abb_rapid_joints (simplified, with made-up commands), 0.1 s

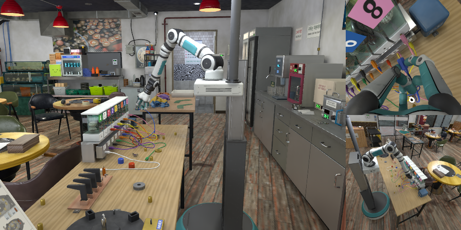R joints 34 52 98 84 17 68, 640 -302 1024, 53 -1 -85, -85 2 -53, 39, tips 0 28 100, 13 -1 144, 16 22 108, -16 22 108, -13 -2 144. Torso joints 919. Base. Camera 93 1765 1418, 12 -97 -21, -99 -12 -1
MoveAbsJ [33.9,52.3,98.1,84.0,16.7,67.8], v10, fine, tool0;
g_MoveTo 38.8;
Set_thumb [0.0,28.1,100.2];
Set_index [13.2,-1.1,143.6];
Set_middle [15.7,22.0,108.2];
Set_ring [-16.2,21.7,108.0];
Set_little [-13.5,-1.7,144.0];
Set_torso [918.7];
Set_base [0.0,0.0,0.0];

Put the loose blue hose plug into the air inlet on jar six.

MoveAbsJ [30.7,56.1,96.7,92.2,17.4,59.2], v400, fine, tool0;
g_MoveTo 38.4;
Set_thumb [0.0,28.0,99.9];
Set_index [-1.8,0.5,135.1];
Set_middle [15.3,22.0,108.9];
Set_ring [-16.1,22.1,108.3];
Set_little [1.7,-0.2,135.1];
Set_base [0.0,-0.1,0.0];
